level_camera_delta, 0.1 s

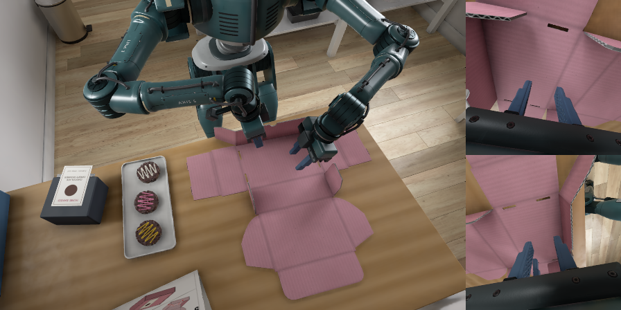R 61 613 407, 25 97 5, -24 1 97, 36. L 176 661 365, -33 94 -6, 23 2 -97, 40. Base. Camera 724, 0 87 50, 100 1 0

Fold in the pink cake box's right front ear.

R466499552500500504500 L498545498499500502500 B500500500
